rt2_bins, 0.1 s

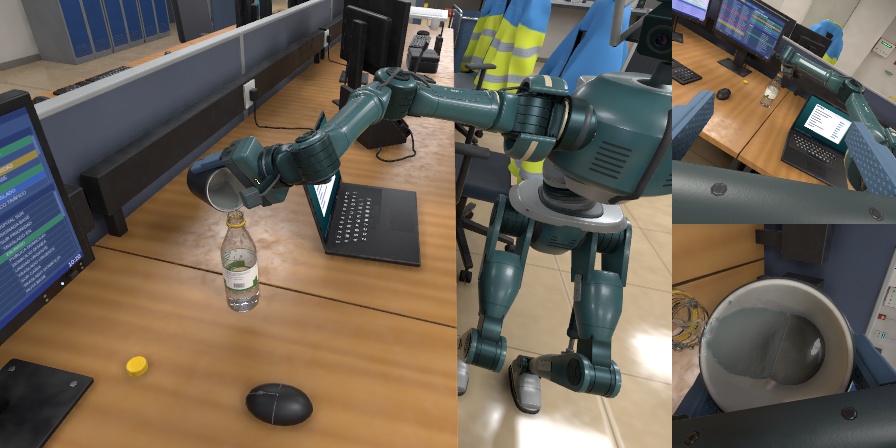R 426 -774 244, -12 -88 -47, 28 -48 83, 77. L 321 97 457, 26 -96 -7, -93 -27 24, 110. Camera 970 -455 608, -80 -15 -58, -23 97 7

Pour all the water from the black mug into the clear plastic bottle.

0 128 128 129 126 130 128 99 128 128 128 128 128 128 0
